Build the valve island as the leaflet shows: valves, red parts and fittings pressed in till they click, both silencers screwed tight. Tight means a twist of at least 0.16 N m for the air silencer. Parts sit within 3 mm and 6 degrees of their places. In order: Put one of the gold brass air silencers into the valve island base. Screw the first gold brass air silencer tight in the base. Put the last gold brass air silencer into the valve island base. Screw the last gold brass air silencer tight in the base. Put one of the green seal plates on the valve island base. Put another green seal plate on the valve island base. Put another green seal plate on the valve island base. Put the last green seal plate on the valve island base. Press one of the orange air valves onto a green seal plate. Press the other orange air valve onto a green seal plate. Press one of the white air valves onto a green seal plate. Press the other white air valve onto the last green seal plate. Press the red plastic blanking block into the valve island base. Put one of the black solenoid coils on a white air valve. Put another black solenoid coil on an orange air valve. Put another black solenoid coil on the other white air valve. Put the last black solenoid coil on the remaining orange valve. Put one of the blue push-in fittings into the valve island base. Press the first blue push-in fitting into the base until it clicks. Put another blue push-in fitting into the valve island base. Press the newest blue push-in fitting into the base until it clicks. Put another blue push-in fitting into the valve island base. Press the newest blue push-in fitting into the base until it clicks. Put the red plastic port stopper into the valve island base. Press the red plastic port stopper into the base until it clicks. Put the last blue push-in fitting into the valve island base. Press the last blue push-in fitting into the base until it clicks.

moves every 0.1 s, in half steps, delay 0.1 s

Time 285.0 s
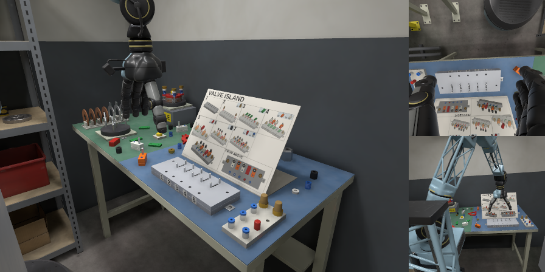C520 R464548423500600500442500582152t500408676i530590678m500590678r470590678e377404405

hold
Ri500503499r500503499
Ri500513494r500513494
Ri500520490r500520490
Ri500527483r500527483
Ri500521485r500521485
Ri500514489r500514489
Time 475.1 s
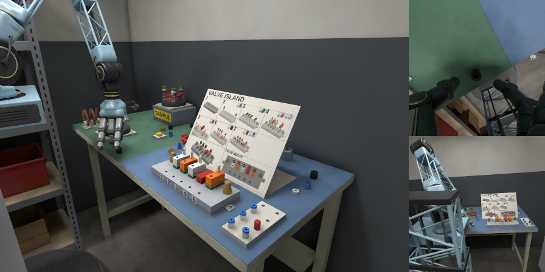C520 R411596500500600495509495401059t500458676i530624657m500540678r470624657e368422528

R502516498t500512500m500488500e513514510
R502516500t500503500i500499500m500494499r500500501e513514508
R500516500t500513497i500495504m500479494r500496503e511512509
R500516500t500501500i500501499m500499500r500501500e511514511
R500516500t500503500i500502499m500497500r500501500e511514511
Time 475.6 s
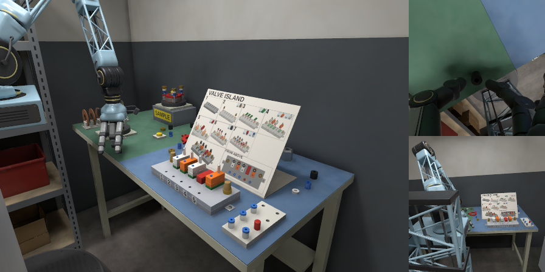C520 R411600500500600495509495401027t500471674i530622659m500521675r470622659e371426531

R500514500t500499502i500503498m500507503e511514511
R500514500e509514511
R500514500e507516511
R500510500r500501499
hold
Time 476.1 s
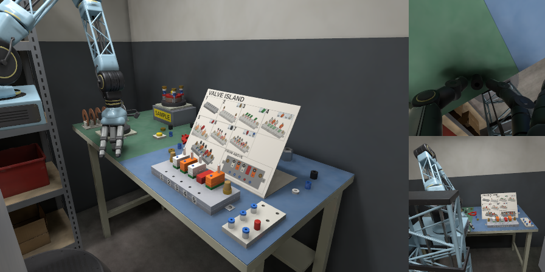C520 R411603500500600495509495401035t500470676i530625657m500528678r470623658e373429533

Rr500502498
hold
Rt500503500m500498500
R500502498t500506500m500495500r500502498
Rt500506500m500495500
R500502498t500506500m500495500
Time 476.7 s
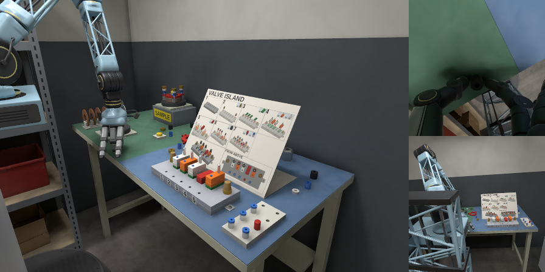C520 R411604500500600495509495401027t500474676i530625657m500524678r470622659e373429534

Rt500506500m500495500
Rt500506499m500495500
Rt500503499m500499500
Rt500506498i500499501m500492497r500501499
Rt500511496i500495504m500485494r500498502
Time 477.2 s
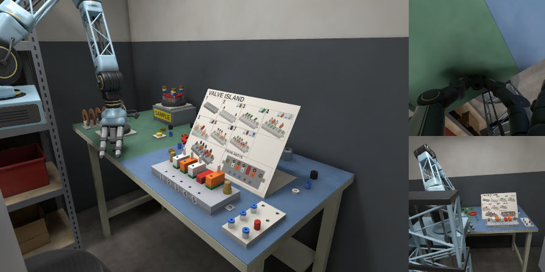C520 R411604500500600495509495401021t500477676i530625657m500521679r470622659e373429534

Rt500514494i500491508m500479491r500494505
R500496500r500492506
R500480498t500510497i500492506m500486495r500491506
R505460495t500505498i500492506m500491497r500494504
R524442483502502500500i500492506r500498501
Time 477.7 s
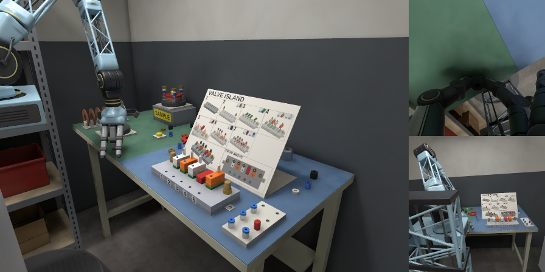C520 R411600499500600495509495401018t500478676i530613667m500520678r470606671e372425530

R548434469t500507498i500492505m500490497e490456457
R572440450500504500500t500509498i500496502m500488496
R589450440t500510497m500486495
R598460433498504500500t500511496i500496502m500483494
R602466430498504500500t500512496i500494503m500481493
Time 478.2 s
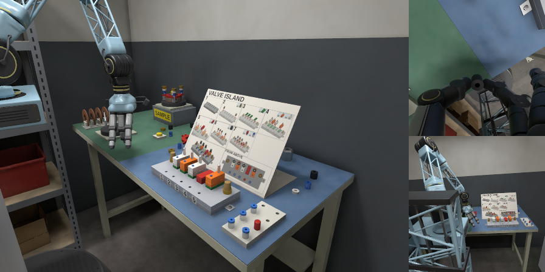C520 R430585487500600496506496400018t500479676i530606671m500520678r470603674e376418521

R602470430498504500500t500513495i500493504m500479492e557516491
R602470432500504500500t500509497i500494503m500486495r500505497e559520490
R602472432500506498500t500506498i500495502m500491497e563520488
R602474430e566522483
R604474430500504498500i500497501m500489496e568524481
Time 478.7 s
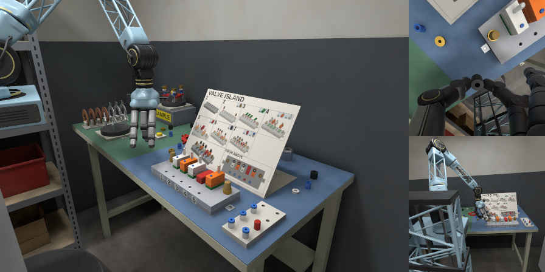C520 R456578469500600495502495400019t500479676i530596676m500520678r470607671e393423517

R604476430500504500500m500490497
R602478432500504500500
R602480430500504498500m500489496
R604482430500504498500m500490496
R602488430500504498500m500489496e575542470
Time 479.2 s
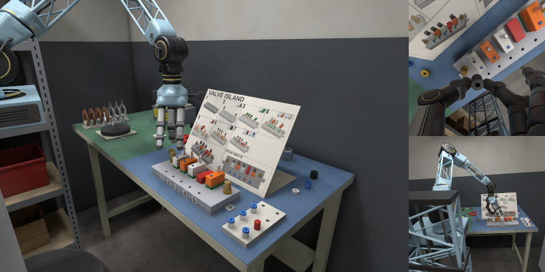C520 R483572451500600495499495400019t500479676i530595676m500520678r470607671e412431509

R595500437500504498500m500490496
R580516447500504498500m500489496
R550530465t500508497m500487495
R522538483t500509497m500485495
R504526498t500510496m500483493
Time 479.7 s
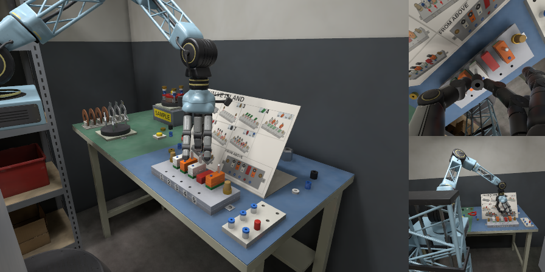C520 R500577440499600495496495400018t500479676i530595676m500520678r470607671e427442503

Rt500512496m500481493
Rt500510496m500483494
Rt500506498i500499500m500490497
Rm500491497
R501502504498500500500t500505498
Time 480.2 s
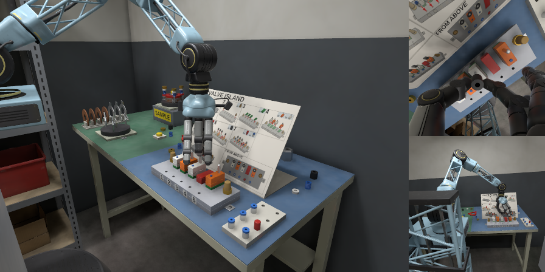C520 R500578440500600495496495400018t500479676i530594676m500520678r470607671e428442503

R499506504i500501500
R499510504
R500510500
R500510500
R500510500
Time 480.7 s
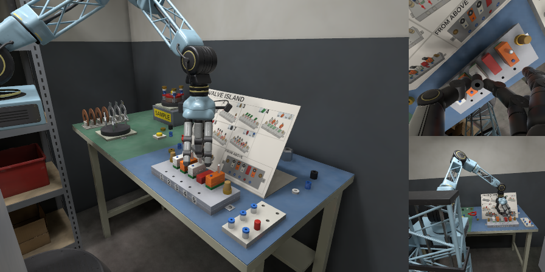C520 R500581440500600495496495400019t500478676i530595676m500520678r470607671e428443503

R500512500
R500512500
R500512500
R500512500
R500512500
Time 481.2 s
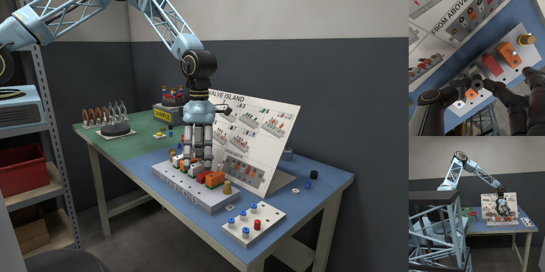C520 R500584440500600495496495400019t500478676i530595676m500520678r470607671e430445503

R500512500
R498510500
R500510500
R500510500e505510505
hold
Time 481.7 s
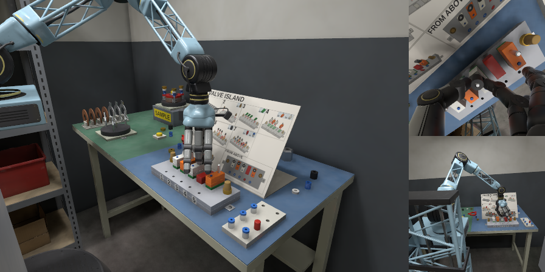C520 R500586440500600495496495400019t500478676i530595676m500520678r470607671e431446503

R500502500
Rt500507498m500488496
Rm500489496
Rt500505498m500492497
R500500500t500501499m500498499
Rt500499500m500501500
R500498500
Rt500499500m500501500
R500496500t500499500
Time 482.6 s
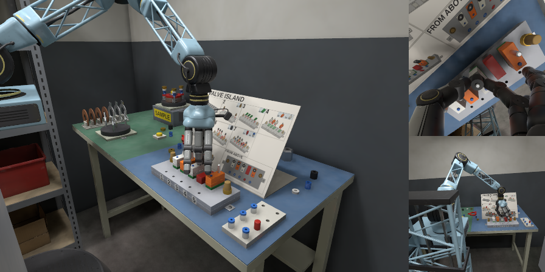C520 R500587440500600495496495400022t500477676i530595676m500522678r470607671e431447504

R500490500t500496500m500503500
R499472504t500493500i500511494m500506500r500506495
R494458515t500494500i500517491r500511491
R480454547i500517490r500509493
R466460579i500516489r500509493e436470549
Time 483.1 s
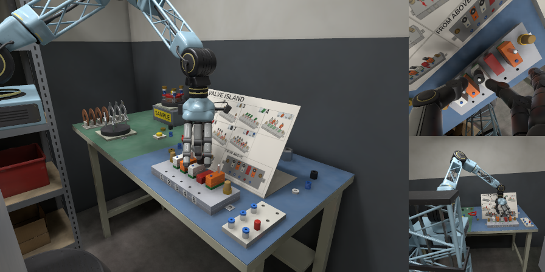C520 R499579444500600495496495400034t500470676i530610668m500528678r470611668e425442506

R457474606i500514490r500514488e425476562
R453488617i500510492r500513489e424484564
R453498621i500506495e425488562
R453504621r500509492e427494560
R454506623500498502500r500505496e429496556
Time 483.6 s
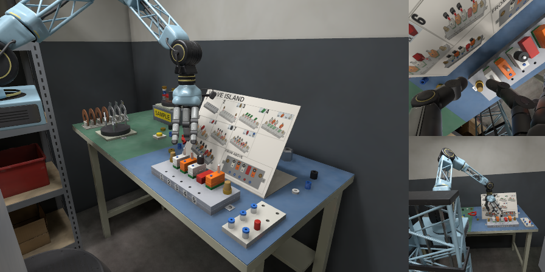C520 R487576474501600494496494400035t500470676i530624657m500528678r470621660e406437522

R454506623500496502500r500504496e430498551
R455508623500490502500r500501499e431498545
R455510623502486500500e433500541
R457510623502482500500e434502537
R457508621502478502500e438502534
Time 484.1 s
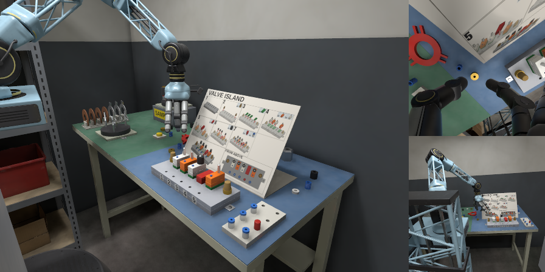C520 R475578506501600495505494400035t500470676i530624657m500528678r470625657e387437534

R457510623500474502500
R459514622500472500500
R460514624502468500500
R462514624502466500500e455512524
R464514624502462502500e459516526
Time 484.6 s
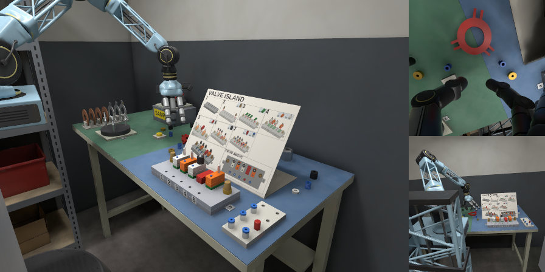C520 R465581538502600495532494405035t500470676i530624657m500528678r470624657e373439542

R464518624502460502500e465520525
R468518625502456500500
R472522623502452500500
R479526616502450500500
R489532600500456500500
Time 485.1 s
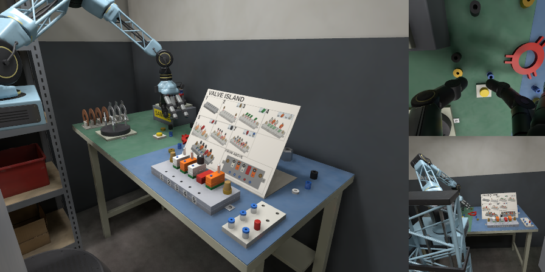C520 R457587570503600496567495426035t500470676i530624657m500528678r470624657e367446548

R499540567500470500500
R505540536502486500500e510534517
R506526511
hold
hold
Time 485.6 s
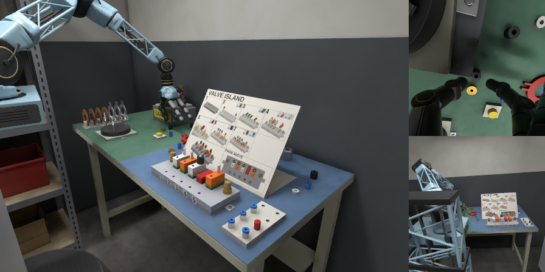C520 R457594580504600496577495436035t500470676i530624657m500528678r470624657e369453552

hold
R500500498
hold
hold
R500500498
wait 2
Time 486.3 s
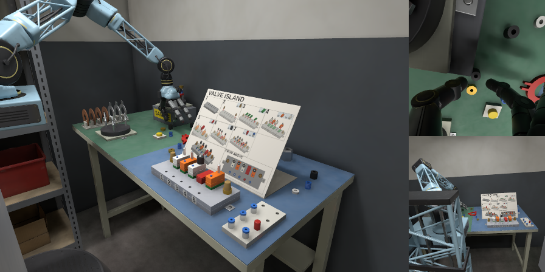C520 R457594579504600497576495436035t500470676i530624657m500528678r470624657e369453552

R500502498
R500518498
R500538498
R500548500
R500544500
R500524500
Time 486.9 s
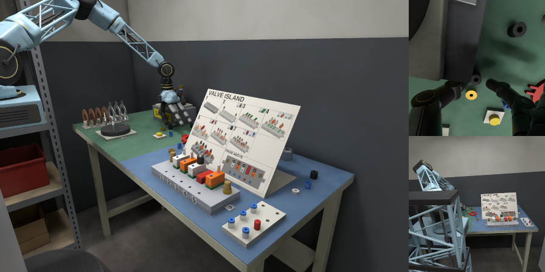C520 R457601579504600497576495436035t500470676i530624657m500528678r470624657e371458553

hold
hold
hold
R500500500
hold
hold
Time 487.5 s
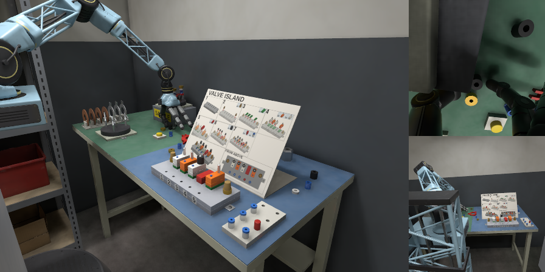C520 R457604579504600497576495436035t500470676i530624657m500528678r470624657e371458554

R500500500
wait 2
R500502500500498500500t500503500m500497500
R500504500t500505500m500495500
hold
Rt500505500m500495500
Rt500505500m500495500
Rt500505500
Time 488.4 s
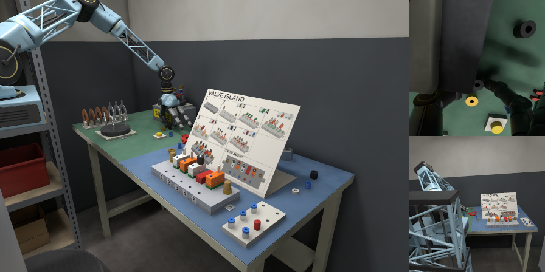C520 R456604579504600497577495436026t500473676i530624657m500522678r470624657e372458554

Rt500505500m500495500
Rt500506500m500495500
R502502498t500503499m500497499
R502498498t500508497i500496504m500490496r500497503
R497480494t500512495i500493506m500482492r500493506
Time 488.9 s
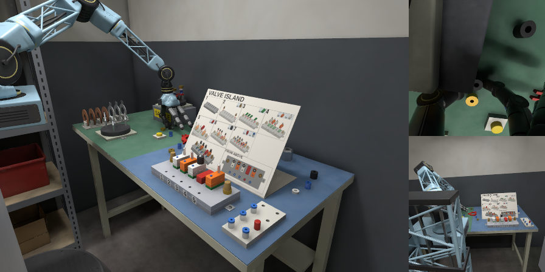C520 R456604579504600497577495436019t500477676i530624658m500519678r470624658e372458553

R490458487t500514494i500493506m500480491r500493506
R479440460500496498500t500514495i500492506m500480492r500492506
R471436429500492500500i500492506r500492506e471424463
R473442399500490500500i500492506r500492506
R481450382498488500500i500492505r500492505
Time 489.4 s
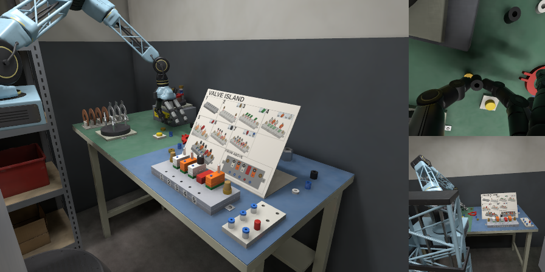C520 R451590566505600498580495440017t500478675i530612667m500518678r470612667e367442546

R489460372498486502500i500492505r500492505
R499464369498484502500
R507470366498482500500i500494504r500494503
R513472365498482500500e536446435
R517472367498484502500i500497501r500495502e540452434
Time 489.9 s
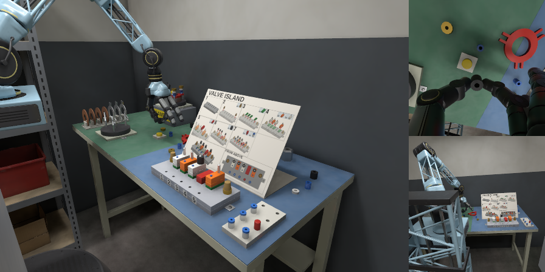C520 R451581532505600498588495453017t500478675i530602674m500518678r470601673e374424527

R523474368498484502500i500500499r500495502e545456430
R529474369498482500500i500500499r500495502e549462427
R534476371500482500500i500496501m500479492r500496502e547466429
R536478372500482500500i500494503e549472429
R540480372498482500500
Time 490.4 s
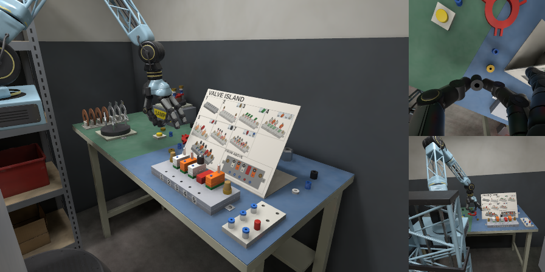C520 R459575499505600499594495467017t500478675i530597675m500518678r470595676e386413508

R546480373498482500500
R550480376498482500500
R557482380500482500500
R563484381500482500500
R572488386498482498500e560512448
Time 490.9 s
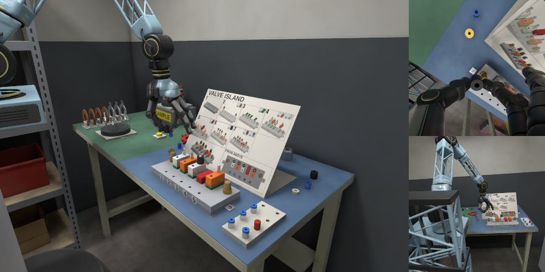C520 R471571470505600500598495482017t500478675i530595676m500518678r470595676e398410492

R579496393498484498500e565522455
R584512416498486498500e574536462
R583530437500488500500e575546470
R560542468500492500500e563544486
R531542492e544534494
